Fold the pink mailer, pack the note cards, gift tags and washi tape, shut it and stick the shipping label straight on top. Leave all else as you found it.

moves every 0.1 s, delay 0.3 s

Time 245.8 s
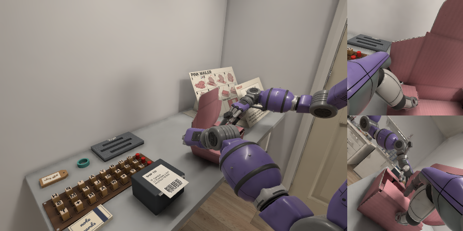C523 R566592439454584471452449429025t515519624i515574625m506543574r490540566e656560430 L525592406529567568592501460045t520484625i521425625m504423625r488429622e561575294

R497504497512502491500t501502501
R497504497513503491500
R497504497513503491500
R497505497512503491500t500501500
R497506498512503491500
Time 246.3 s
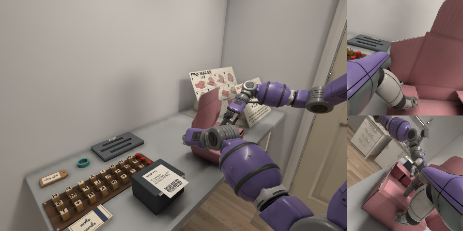C523 R565594437469594488445472422025t515519625i515574625m506543574r490540566e655558433 L525592406529567568592502460045t520484625i521425625m504423625r488429622e561575294

R497506498511502491500e495493505
R498503498507501495500t500501499
Ri499500500
R500501500t499501499
hold
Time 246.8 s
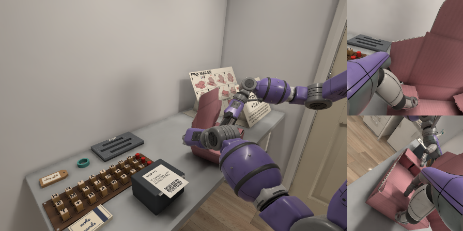C523 R564597437484598509439497421025t516519625i515574625m506543574r490540566e654555435 L525592406529567568592502460045t520484625i521425625m504423625r488429622e561575294

hold
R500500501t500507499i501493499
R501501502t502523495i503478495m500500497r500500498
R501502503501500499500t503537487i505465487r500500497
R501502502t504539484i505467485m500500497
R500501500t504538482i502477489m500500497r500500497
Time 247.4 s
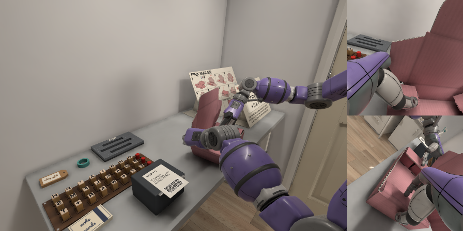C523 R564597437484598508439497421018t515523624i516568624m506543574r490540566e654555435 L525592406529567568592502460045t520484625i521425625m504423625r488429622e561575294

R499500499500500500500t504535484i499484493m500500497r500500497
R499500500m500500497
R499501500500500500500i502482491m500500497r500500497 L501505501
R499502500i502480489m500500497
R499503501501500500500m500500497r500501497
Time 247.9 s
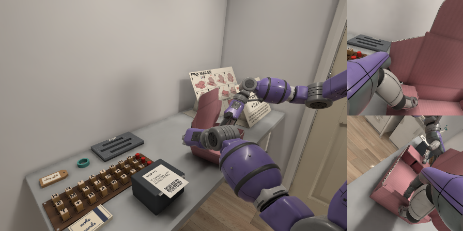C523 R566598439486598510438499421000t515535622i519553621m506543569r490540561e654554435 L525592406529567568592502460045t520484625i521425625m504423625r488429622e561575294

R499503502
R500503502501500499500t506532483m500501497r500501498
R500504502
R500505502
R500506502t507530484m500501499r500501499
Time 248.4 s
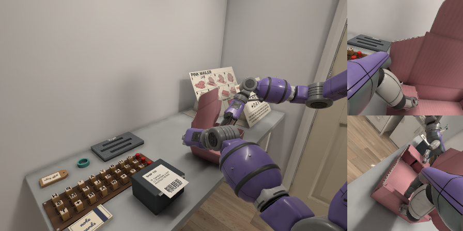C523 R566598439486598511438500421000t515536622i518554622m506544564r490541557e655554435 L525592406529567568592502460045t520484625i521425625m504423625r488429622e561575294

R500507502
R500508502
R500509502
R500509502
hold
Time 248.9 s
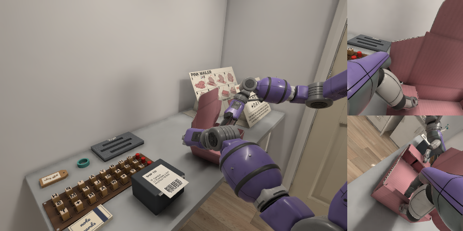C523 R566598439486598511438500421000t515537621i518555621m506545562r490543556e655554435 L525592406529567568592502460045t520484625i521425625m504423625r488429622e561575294

hold
R500513502501501499500t507523489i502485494r500501500
R500517501502501498500t507518493i501490497
R500520501t502513496
R500523500501500497500t501510497i501492497
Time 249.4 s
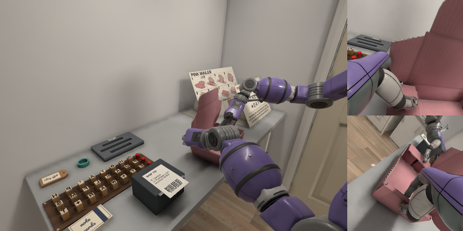C523 R566598439486598511438500422000t515537621i518555621m506545562r490543556e655554435 L525592405529567568592502460044t520484625i521425625m504423625r488429622e561575294

R500520500502500497500t500508497i501493497
R501519500t500508498i500496499
R502519500501501498500t500507498i500498500
Ri500499500
Rt501508498
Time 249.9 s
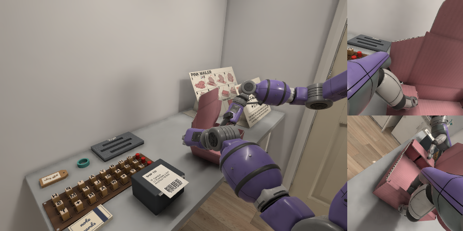C523 R565602439488598515438504422000t516534622i517554621m506546559r490543556e653555434 L525592405528567568592502460044t520483625i521425625m504423625r488428622e561575294

hold
Rt501511497i501496499
hold
Rt500508498i500498500m500500502
Rt500503500i500499500m500500501
Rt500499500i500501500
Rt500499500i500502500m500500501
Rt500499499i499503500
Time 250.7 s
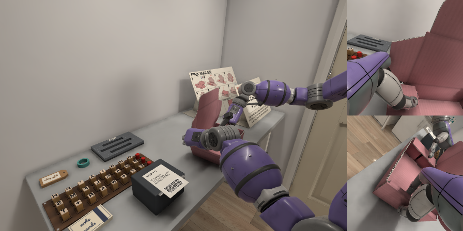C523 R565603439489598516437505423002t515532623i517553622m506545557r490543556e653555434 L525592405529567568592502460044t520483625i521425625m504423625r488428622e561575294

Rt500499499i499504500m500500502
Rt501498500i500504501r500499501
Rt501498500m501500503
Rm501500504
hold
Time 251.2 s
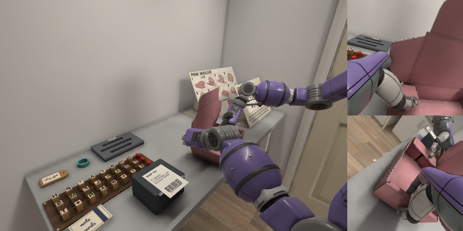C523 R565603439489598516437506423009t516528623i517559623m506545556r490543557e653556434 L525592405529567568592502460045t520484625i521425625m504423625r488429622e561575294

Rm500500505
Rm500500506
hold
Rm500500507
R505513503m500500507
R505510503498500499500m500500508
R505506503m500500509
R504504503498499500500m500501509
R503502502498499501500m500501508
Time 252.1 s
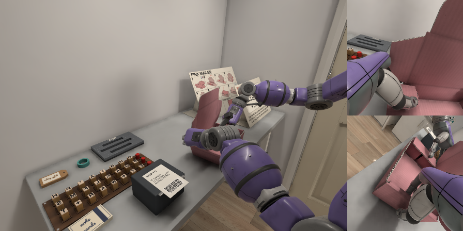C523 R565603439489598516437505423009t516527623i517559623m506544558r490543557e653555434 L525592405529567568592502460045t520484625i521425625m504423625r488429622e561575294

R502500501
R501498501498500500500m500501505
R501499501m501500502
Ri499501500m500501502
Rt500499501i499505501m500498501r500499504
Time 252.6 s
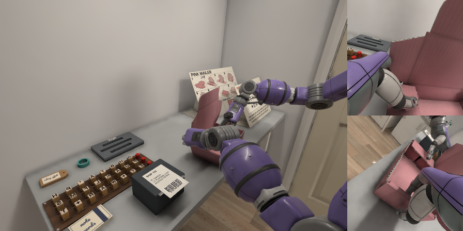C523 R566601440487598513438502422010t516527623i517559623m506546567r490543557e654555435 L525592406529567568592502460045t520484625i521425625m504423625r488429622e561575294

Rt499498501i498507502m500498503r500499505
R500501500m500497503r500499505
Rm500499502r500499503 L500503500
Ri500501500m500499502 L499501500
L498499500500500500500
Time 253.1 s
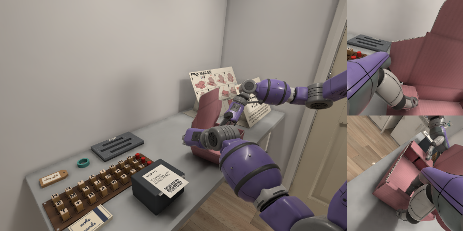C523 R566601440487598513438502422014t515526624i515565625m507544568r490541561e654555435 L525592406529567568592502460045t520484625i521425625m504423625r488429622e561575294

L496496498
Rm499500502 L492488490
L487480483t499499499m500501500
L484478480t499510500i500486500m500487500r500481500
L483479479500500501500t500504500i500493500m500495500r500489500e483485479
